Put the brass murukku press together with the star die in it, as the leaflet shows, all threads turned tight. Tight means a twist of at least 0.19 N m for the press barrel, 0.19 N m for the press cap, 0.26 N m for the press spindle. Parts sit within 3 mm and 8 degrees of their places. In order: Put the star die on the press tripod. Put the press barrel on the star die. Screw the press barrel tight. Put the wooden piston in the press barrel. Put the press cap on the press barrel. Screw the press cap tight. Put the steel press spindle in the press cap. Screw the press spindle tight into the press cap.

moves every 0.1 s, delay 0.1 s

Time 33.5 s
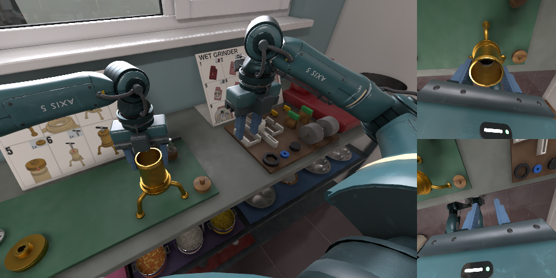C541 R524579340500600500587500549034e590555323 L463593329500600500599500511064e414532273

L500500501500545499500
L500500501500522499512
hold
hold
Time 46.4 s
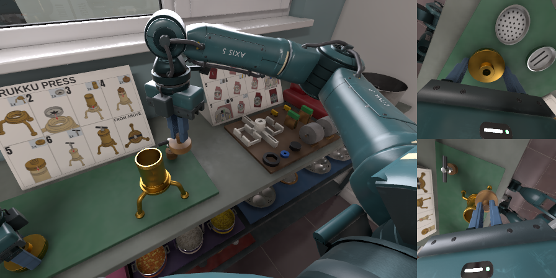C542 R481574333500600500586500449014e554535336 L394625289500600500418500557075e373539224

R455495492500512501500e458492497
R471512495500508501500
R487520498
R497516500500501501500
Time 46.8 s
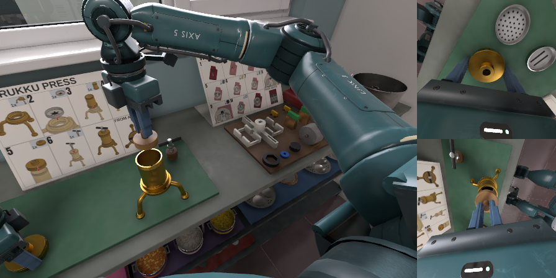C541 R464570330500600500577499436014e538529335 L395625289500600500418500557075e373540224

hold
hold
hold
hold
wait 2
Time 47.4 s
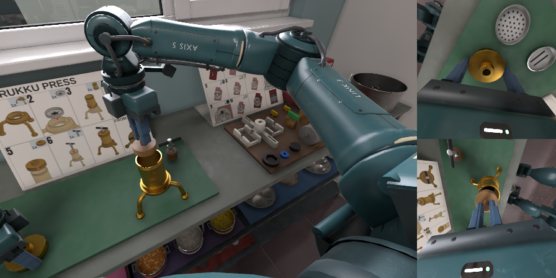C542 R463574330500600500577500436014e537531335 L394625289500600500418500557075e373540224

R501503498
R502506496
R502509496
R502509497
R501510499
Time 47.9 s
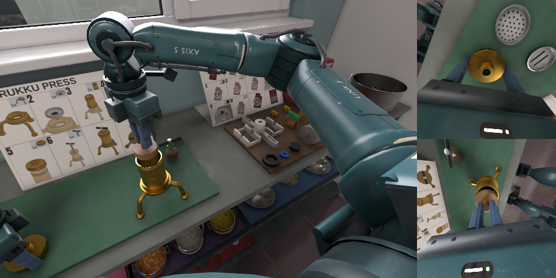C542 R464577328500600500577500436014e538533336 L394625289500600500418500557075e373540224

R500511500
R500514500
R500516500
R500520500
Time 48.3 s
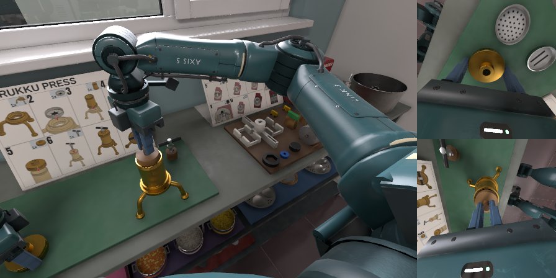C542 R464582328500600500577500436014e539536336 L394625289500600500418500557075e373540224

R500525500
R500527500
R500526500
R500520500
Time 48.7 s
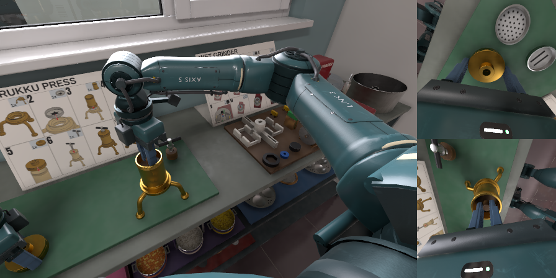C542 R464591328500600500577500436014e539540336 L394625289500600500418500557075e373540224

R500513500
R500507500
R500503500
hold
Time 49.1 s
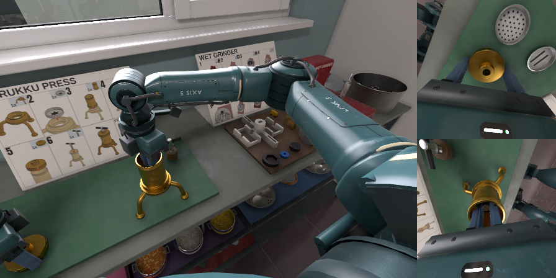C541 R464598328500600500577500436014e539543336 L394625289500600500418500557075e373540224

hold
R500502500500500500510
R500502500500500500505
hold
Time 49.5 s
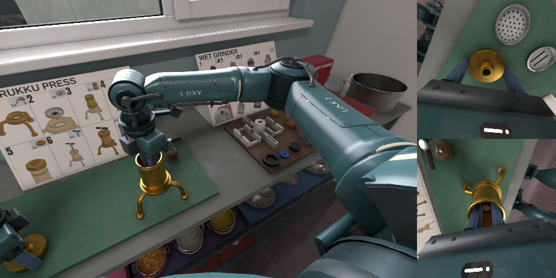C542 R464598328500600500577500436022e539543336 L394625289500600500418500557075e373540224

hold
hold
hold
R500492500 L501493500500499500500
R500478500 L503479501500496500500
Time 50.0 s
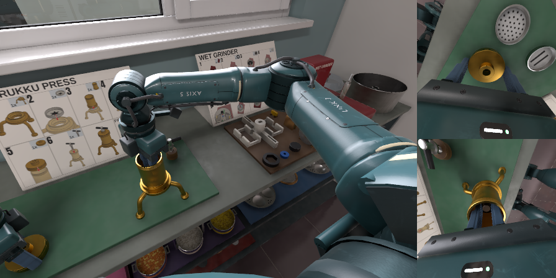C542 R464598328500600500577500436019e539543336 L394625289500600500418500557075e373540224

R502467501500499500500 L511464507500488500500
R504464504500497500500 L522454515500476500500
R513472515500489500500 L534454521500466500500
R526482530500477499500 L541457525500458501500e514478531
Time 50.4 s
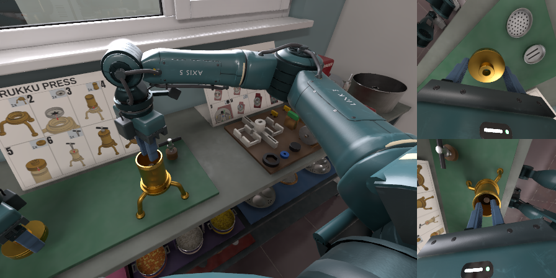C541 R465585329500600500579500439019e540538336 L401610293500600500406500534075e374535225

R538490543500468499500 L545462526499453500500e518477535
R543493548500464500500 L547464528500450500500e523476538
R543494549500462500517 L548466529500449500500
R543495549501461499500 L549468529500448500500
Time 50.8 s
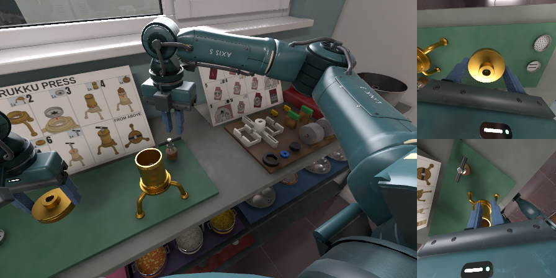C542 R481580347499600500598500480019e553536336 L420594304500600500406500467075e381525239

R543496549501462499500 L550470530500447500500
R541496547500464500500 L550472529500446501500
R536498540500469500500 L550474529500446500500
R527501530501476499500 L550476530500446500500
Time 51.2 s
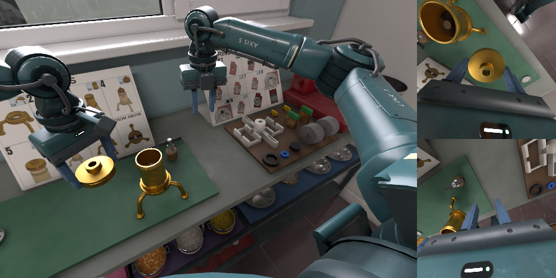C542 R499578368499600499594501533036e564537335 L441582317500600500457500410075e396517256

R516502519501484499500 L549480529500448500500
R507501509 L546484527500451500500
L537492522500460500500
L524503515500473500500
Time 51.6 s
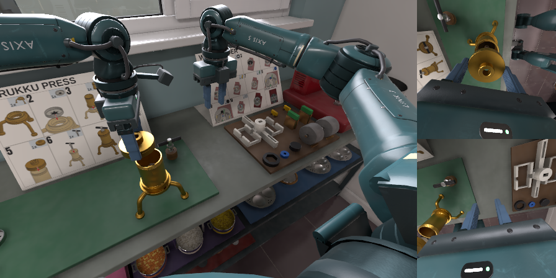C542 R505579375500600500586500551036e566537334 L462574329500600499529499404075e416512268

R499500499 L512508508501485500500
L503505503501494500500
hold
hold
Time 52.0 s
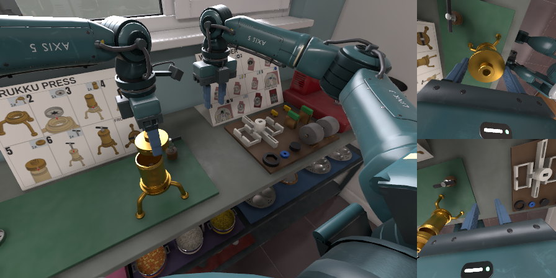C542 R504579375500600500586500550036e566537334 L467577332500600500547500412075e424513272

hold
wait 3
L496504495
L492509492
L491511492
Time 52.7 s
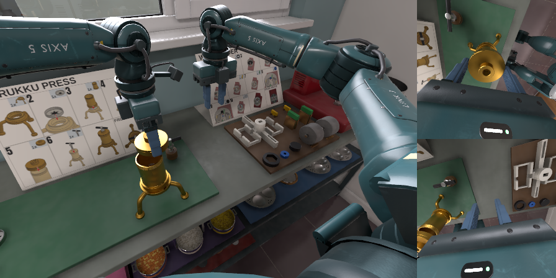C542 R504579375500600500586500550036e566537334 L466577332500600500547500412075e422513271

L494511494
L497511497
L499510499
L500509500
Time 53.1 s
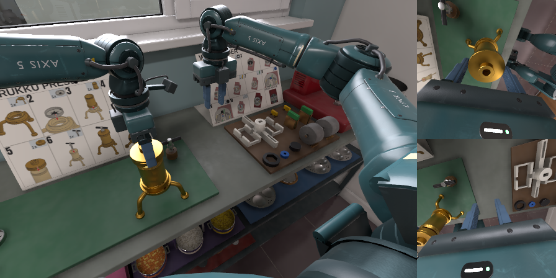C542 R504579375500600500586500550036e566537334 L463583329500600500547500412075e419514270

L501508500
L501505500
hold
hold
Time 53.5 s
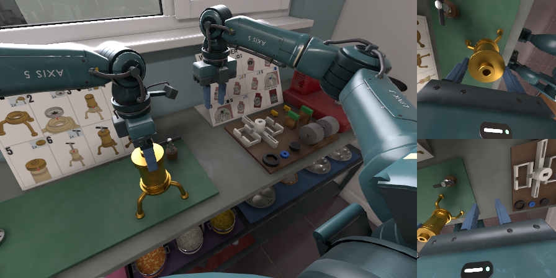C541 R504579375500600500586500550036e566537334 L463586330500600500547500412075e419515271

L500502500500525500500
L500502500500549500500e497507501
L500502500500560500500
L500502500500560500500
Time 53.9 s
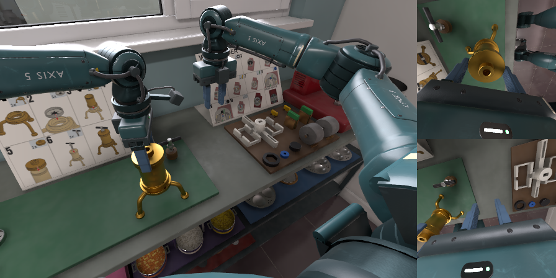C541 R504579375500600500586500550036e566537334 L463586329500600500504500400075e418517271

L500502500500560499500
L500501500500561499500
L499501501500561499500
L499501501500560499500
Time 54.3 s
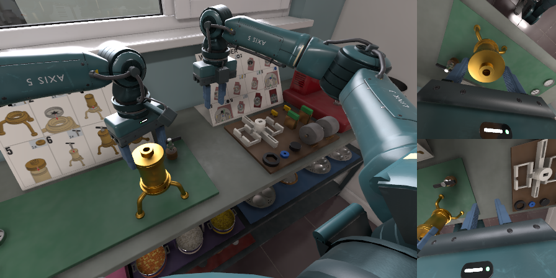C542 R504579375500600500586500550036e566537334 L463586329500600500425500433075e417521272

L500501501501560499500
L500501501501560499500
L500501501501561499500
L500500501500559499500e498505500
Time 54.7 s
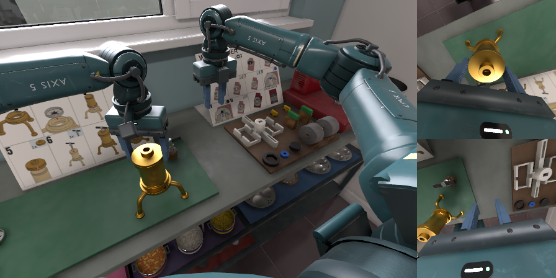C541 R504579375500600500586500550036e566537334 L463586329499600500404499527075e415525272

L500500501500559498500
L500500501500560498500
L500500501500559498500
L500500501499560499500
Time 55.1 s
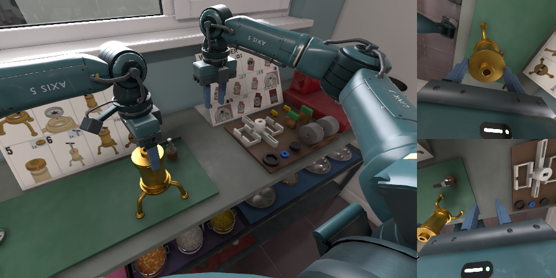C541 R504579375500600500586500550036e566537334 L463586329499600501449499586075e415527273

L500500501499560499500
L500500501499560499500
L500499501499560499500
L500499501499560500500
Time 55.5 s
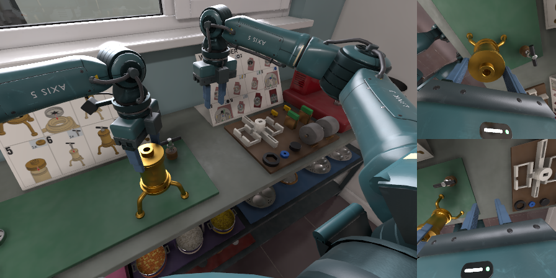C541 R504579375500600500586500550036e566537334 L463586329500600501534499594075e414530273

L500499501500560500500e501501501
L500499500500560500500
L500499500500560500500
L500499501500560500500
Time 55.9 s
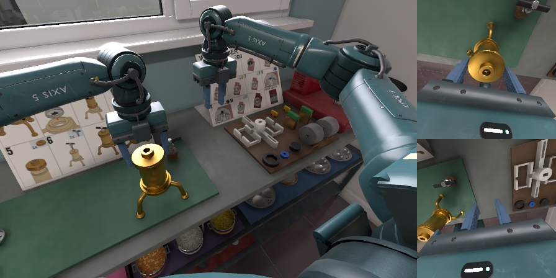C541 R504579375500600500586500550036e566537334 L463586329500600500594500534075e414531273

L500499501500560500500
L500498501501556500500
L500498500501535500500
L500499500500513500511
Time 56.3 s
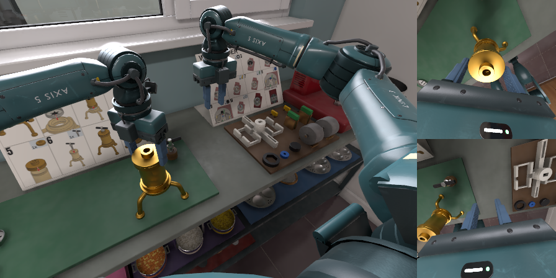C542 R504579375500600500586500550036e566537334 L463586329500600500588500452075e414533273

hold
L500500500500500500500
L500501500
L500501500500496500500
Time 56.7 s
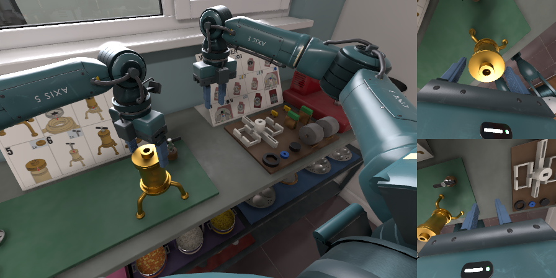C542 R504579375500600500586500550036e566537334 L463586329500600500587500450086e414533273

L500501500500475500500
L500501500500453500500
L500500500500442500500
L500500500500440500500
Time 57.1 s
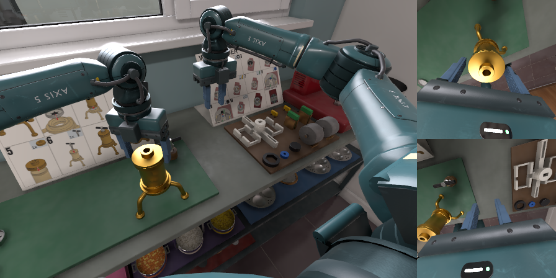C542 R504579375500600500586500550036e566537334 L463587329500600500600500494086e414533273

L500500501500440500500e501492499
Re500498500 L500501501500439500500
L500500500500440500500
L500500499499440500500
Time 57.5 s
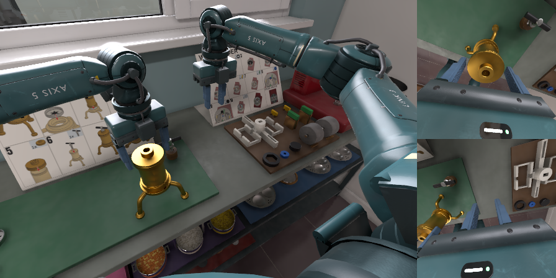C542 R504579375500600500586500550036e566536334 L463587330500600500560500580086e414530273

L500501500499440500500
L500501501500439501500
L500501500500439501500
L500500499500440500500
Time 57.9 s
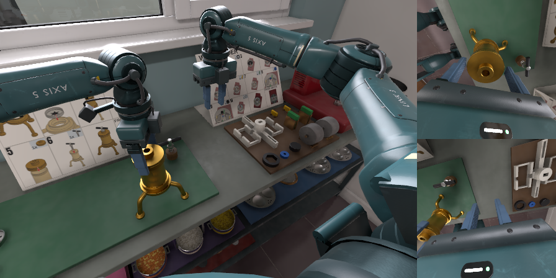C542 R504579375500600500586500550036e567537334 L463587330500600500487500599086e414529273

L500500500500439500500
L500500500500440500500
L501501500500440500500
L500501500500440500500
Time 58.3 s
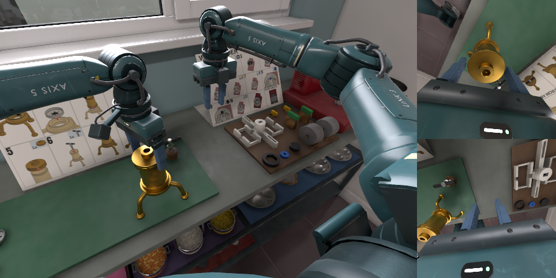C542 R504579375500600500586500550036e567537334 L463587329500600500415500553086e415527272

L500501500499439501500
L500500500499439500500
L500500500500440500500
L500500499500444501460
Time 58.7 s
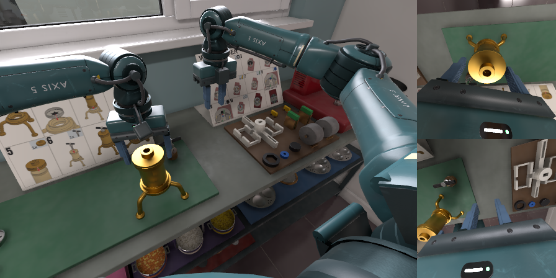C542 R504579375500600500586500550036e566537334 L463587330500600500406500467086e415525272

L500500500500465501460
L500500500500487500460
L500500500500498499490
L500500500500500500490
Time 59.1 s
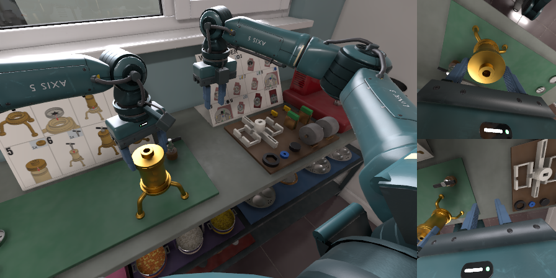C542 R504579375500600500586500550036e567537334 L463587329500600500428500431075e416523272

L500500500500500500490
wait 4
L500501500500525500500
L500501500500549499500
L500501500500559499500
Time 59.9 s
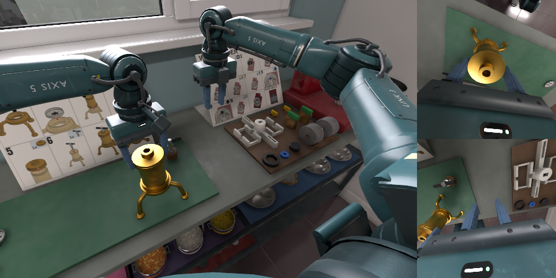C541 R504579375500600500586500550036e567537334 L463587329500600500413500450075e416523272

L500501500500560499500e499506501
L500501500500560499500
L500501500500560499500
L500501500500560499500
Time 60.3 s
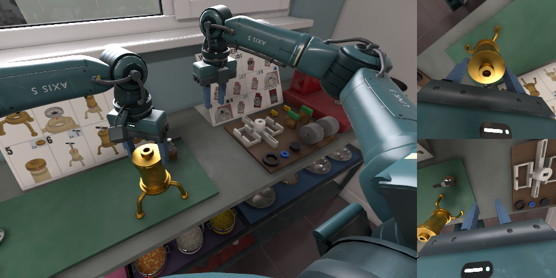C541 R504579375500600500586500550036e566536334 L463587329499600500406499535075e415525272

L500501500500561499500
L500501500500560499500
L500501501499560499500
L500501501499560499500
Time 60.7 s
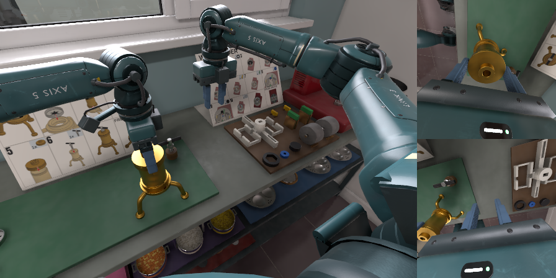C541 R504579375500600500586500550036e566536334 L463587329499600501468499595075e414528273

L500501501499559499500
L500501501499560499500
L500501501499560499500
L499501501499561500500
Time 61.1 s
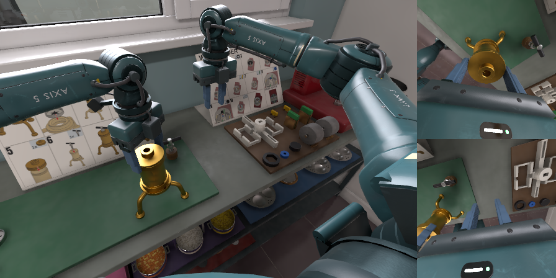C541 R504579375500600500586500550036e567536334 L463587329500600501553499585075e414531273

L500501501500561500500e500502500
L500501501500560500500
L500501501500560500500
L500501501500560500500
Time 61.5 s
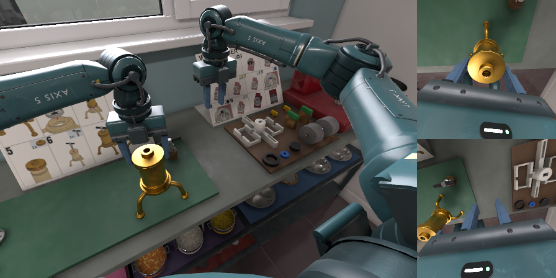C541 R504579375500600500586500550036e567536334 L463588329500600500599500513075e414532273

L500501501500556500500
L500501501500536500500
L500500501500514500511
hold
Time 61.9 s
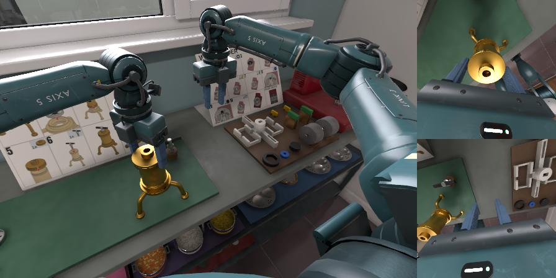C541 R504579375500600500586500550036e566536334 L463588329500600500587500450075e414534273

hold
hold
L500500500500496500500
L500500500500475500500
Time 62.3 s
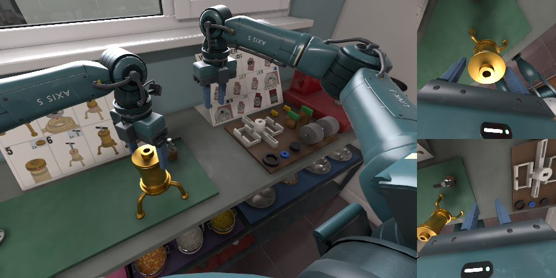C541 R504579375500600500586500550036e566536334 L463588329500600500587500451086e414534273

L500500500500453500500
L500500500500443500500
L500500500500440500500
L500500500500440500500e500493499
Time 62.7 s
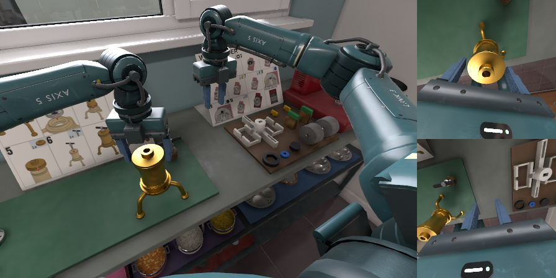C541 R504579375500600500586500550036e567536334 L463588329500600500599500515086e414533273

L500500500500440500500
L500500500500440500500
L500500500499440500500
L500500500499441500500
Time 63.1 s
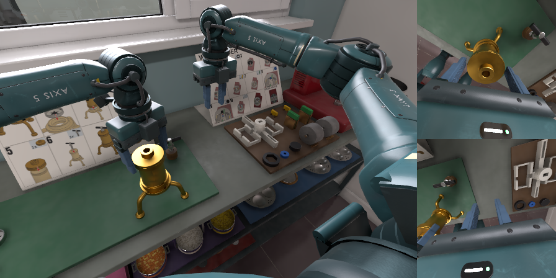C541 R504579375500600500586500550036e566536334 L463588329500600500542500591086e414530273

L500500500500441501500
L500500500500440501500
L500500500500441500500
L500500500500440500500
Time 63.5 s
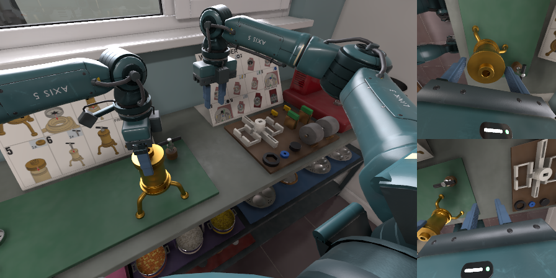C541 R504579375500600500586500550036e566536334 L463588330500600500457500591086e414529273

L500500500500440500500
L500500500500441500500
L500500500500441500500e502490499
L500499499499440501500
